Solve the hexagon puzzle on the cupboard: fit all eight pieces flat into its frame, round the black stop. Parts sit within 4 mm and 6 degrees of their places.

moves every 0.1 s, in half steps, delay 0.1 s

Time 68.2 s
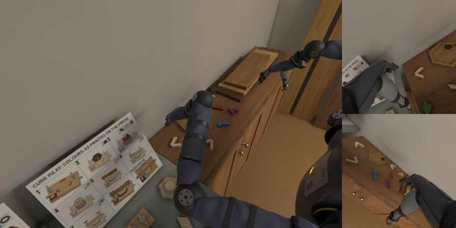C542 R617641452500600500420500559096t515488623i521606624m504606625r487607622l472604602e707587401 L501652399500600500580500440096t515512623i521394624m504394625r487393622l472396602e503634311

hold
Le497484498
Le491458488
Re498496499 Le489440482
Le492438481
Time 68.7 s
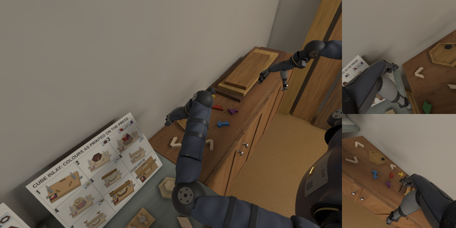C542 R616641452500600500420500559096t515488623i521606624m504606625r487607622l472604602e707587401 L501652399500600500580500440096t515512623i521394624m504394625r487393622l472396602e501626309

Le496436485
Le501432488
Le504434488
Le508432489
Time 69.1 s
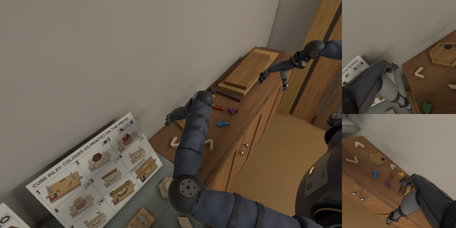C542 R617641452500600500420500560096t515488623i521606624m504606625r487607622l472604602e707587401 L501652399500600500580500440096t515512623i521394624m504394625r487393622l472396602e501612306

Le510442493
hold
hold
hold
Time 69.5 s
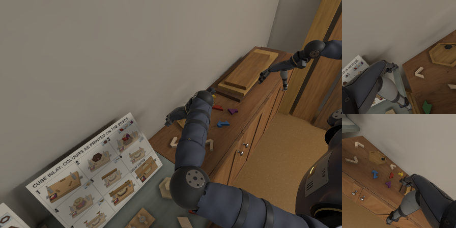C542 R617641452500600500420500559096t515488623i521606624m504606625r487607622l472604602e707587401 L501652399500600500580500440096t515512623i521394624m504394625r487393622l472396602e503605305

hold
hold
B500500503
B500500512
B500500526
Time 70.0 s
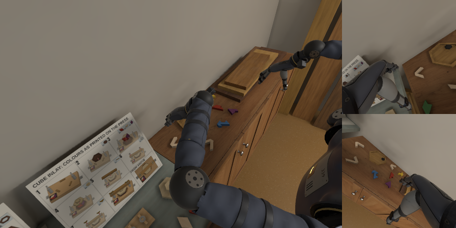C542 R616641452500600500419500559096t515488623i521606624m504606625r487607622l472604602e706587402 L500652398500600500581500441096t515512623i521394624m504394625r487393622l472396602e503605303

R497498498 L497500498 B500500541
R495498496 L496500495 B500500553
L496500495 B500500562
R497500498 B500500569
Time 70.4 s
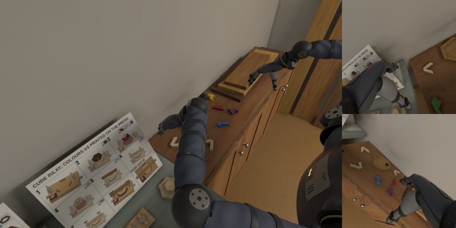C542 R593641449500600500411500546096t515488623i521606624m504606625r487607622l472604602e691587413 L488652377500600500589500454096t515512623i521394624m504394625r487393622l472396602e505605285

B500500573
B500500574
B500500571
B500500566
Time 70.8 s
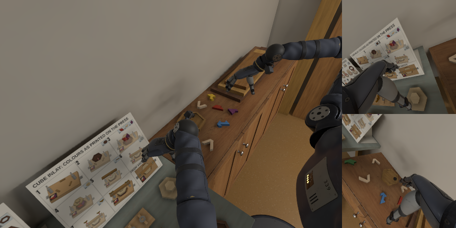C542 R563641438500600500403500525096t515488623i521606624m504606625r487607622l472604602e667586425 L476652346500600500597500475096t515512623i521394624m504394625r487393622l472396602e513605259

B500500557
B500500547
R503500502 B500500534
B500500520
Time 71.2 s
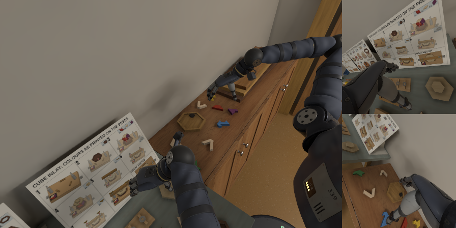C542 R547641429500600500401500512096t515488623i521606624m504606625r487607622l472604602e649586430 L472652325500600500599500488096t515512623i521394624m504394625r487393622l472396602e522605243

L502498504
R503500502
hold
L500500500
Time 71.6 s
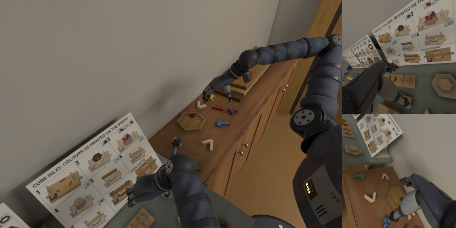C542 R544641428500600500400500510096t515488623i521606624m504606625r487607622l472604602e648587430 L472652323500600500600500490096t515512623i521394624m504394625r487393622l472396602e522605242

hold
hold
hold
Ri501500500r500495501
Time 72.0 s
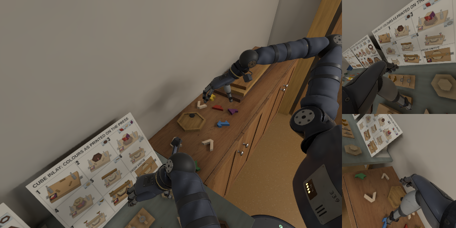C542 R544641427500600500400500510096t515488623i521606624m504606625r487607622l472604602e648587430 L472652323500600500600500490096t515512623i521394624m504394625r487393622l472396602e522605243

Rm501500500r500472499l501485506
Ri502500500m502500500r501440477l505454502
Rr502441452l507437478
Rr505466447l506452454
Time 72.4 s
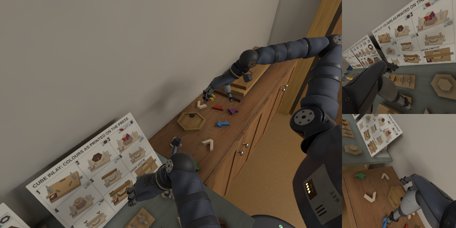C542 R544641427500600500400500510096t515488623i523605624m506606625r488548600l474558604e648587430 L472652323500600500600500490096t515512623i521394624m504394625r487393622l472396602e522605243

Rr503492467l504481457
Rr500499492l500500479
Rr500500498l501500496
R500500497t500506501i501490501m500493500r499500498l501500497
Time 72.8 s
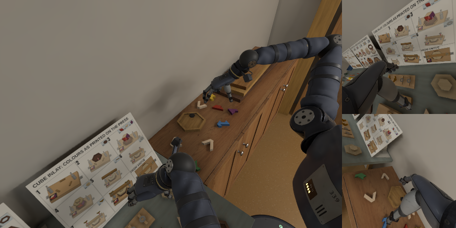C542 R544641428500600500400500510096t515488623i523606624m506606625r490539569l478539562e648587430 L472652323500600500600500490096t515512623i521394624m504394625r487393622l472396602e522605243

R494500491t500512501i501485501m500488500
R489504484t500512501i500486500m500488500
R482512477t500513500i500489500m500488500
R476520469t500512500i500488500m500488500
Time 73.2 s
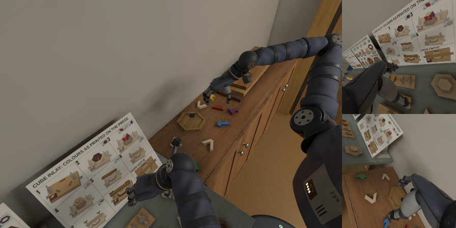C542 R542642424500600500400500510071t515503624i524587625m506591625r490540566l479539560e646585431 L472652323500600500600500490096t515512623i521394624m504394625r487393622l472396602e522605243

R471530463t500513500i500487500m500488500
R467540455500498500500t500513500i500494500m501488500
R460550447t500504500i500495500m501495500
R455560441t500503500m500495500
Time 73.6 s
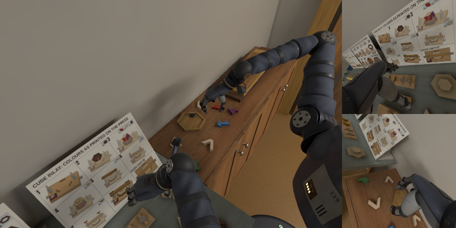C542 R535650415501600500400501509048t515516624i524578625m507579625r490540566l479539560e634583434 L472652323500600500600500490096t515512623i521394624m504394625r487393622l472396602e522605243

R453566439499498502500t500503500m500497500
R453570437t500506499i500497499m500496499r500500499
R454568438t500501500i500499500m500498500r500501500e396524522
R456568442t500501500e393520512
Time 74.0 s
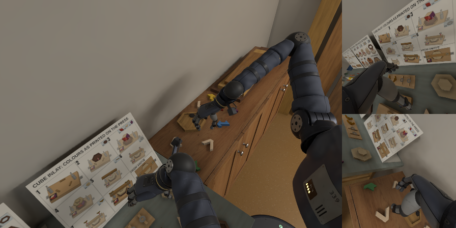C542 R525665401501600500400501508041t515519624i524574625m506575625r490540566l479539559e613586439 L472652323500600500600500490096t515512623i521394624m504394625r487393622l472396602e522605243

R457568445502498501500
R457568447i500501500
R465570453
R471568463
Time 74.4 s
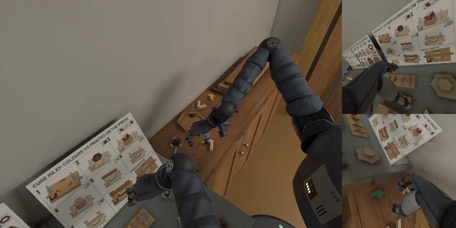C542 R516682389501600501400501507042t515519624i524575625m506575625r490541566l479539559e589589438 L472652323500600500600500490096t515512623i521394624m504394625r487393622l472396602e522605243

R479564474498500503500
R486556482
R491548488
R493540492
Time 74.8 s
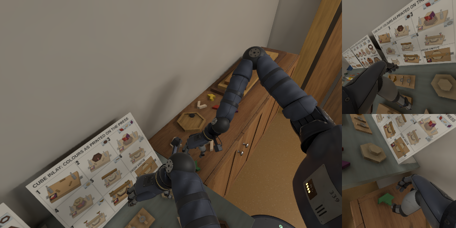C542 R513693385500600500400500507042t515519624i524576625m506575625r490541566l479539559e577597436 L472652323500600500600500490096t515512623i521394624m504394625r487393622l472396602e522605243

R497530498
R500520500
hold
R500502500
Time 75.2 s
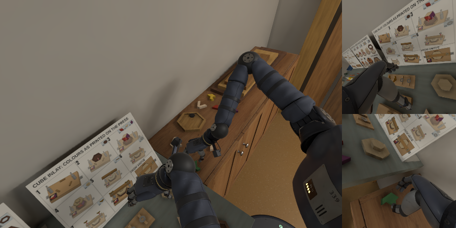C542 R513697385500600500400500507042t515519624i524576625m506575625r490541566l479539559e575600436 L472652323500600500600500490096t515512623i521394624m504394625r487393622l472396602e522605243

hold
hold
hold
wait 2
R502508501
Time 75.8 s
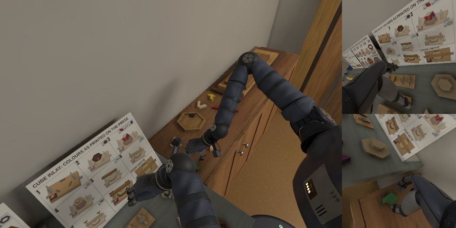C542 R513697385500600500400500507042t515519624i524576625m506575625r490541566l479539559e575600436 L472652323500600500600500490096t515512623i521394624m504394625r487393622l472396602e522605243

R502520501
R500532500e480510493
R500536500t500504500i500496500m500496500e472506484
R500530500500498500500t500510500i500490500m500495500
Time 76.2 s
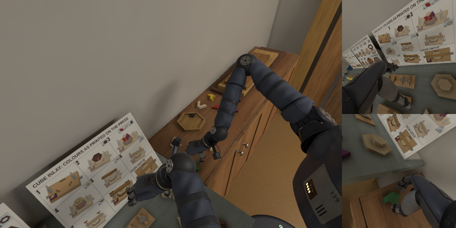C542 R513704385500600500400500507038t515520624i524574625m506573625r490541566l479539559e571602435 L472652323500600500600500490096t515512623i521394624m504394625r487393622l472396602e522605243

R500520500t500504500i500493500m500495500
R502510501500500500500t500504500i500495500m500495500
Rt500499500i500499500m500498500
Rt501508498i499497499m500498499r500500499l500500499
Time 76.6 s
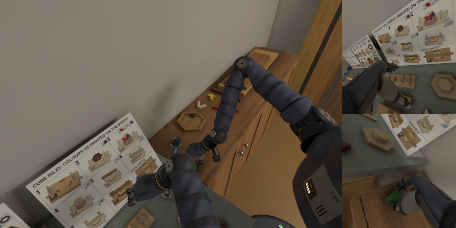C542 R513706385500600500400500506030t515523625i524568626m506569626r490541566l479539559e570604435 L472652323500600500600500490096t515512623i521394624m504394625r487393622l472396602e522605243

Rt501515497i499494499m500495498r500500497l500500498
Rt502520495i499491498m500493497l501500497
Rt501518495m500492497r500500497
Rt501518495i499489497m499491497r500500497l501501497
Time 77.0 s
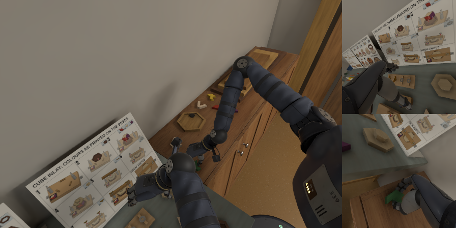C542 R513706385500600500400500506027t515526624i524568626m507569625r490540563l479539557e570604435 L472652323500600500600500490096t515512623i521394624m504394625r487393622l472396602e522605243

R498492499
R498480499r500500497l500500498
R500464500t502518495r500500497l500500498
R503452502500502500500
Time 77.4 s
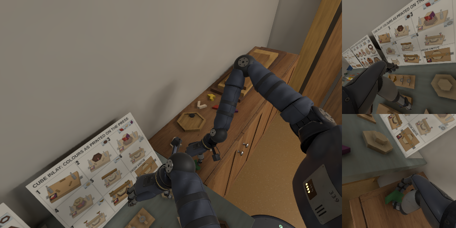C542 R513702385500600500400500506027t515526624i524568625m506569625r490540560l479539554e572601434 L472652323500600500600500490096t515512623i521394624m504394625r487393622l472396602e522605243

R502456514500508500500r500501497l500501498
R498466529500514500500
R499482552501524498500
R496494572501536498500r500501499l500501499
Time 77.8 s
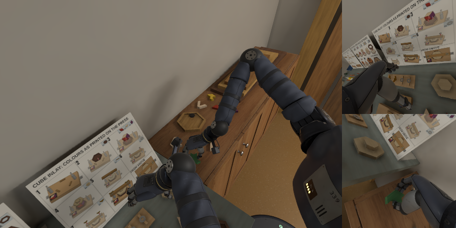C542 R513695392500600500401500517027t515526624i524568625m506569625r490541557l478540552e578596436 L472652323500600500600500490096t515512623i521394624m504394625r487393622l472396602e522605243

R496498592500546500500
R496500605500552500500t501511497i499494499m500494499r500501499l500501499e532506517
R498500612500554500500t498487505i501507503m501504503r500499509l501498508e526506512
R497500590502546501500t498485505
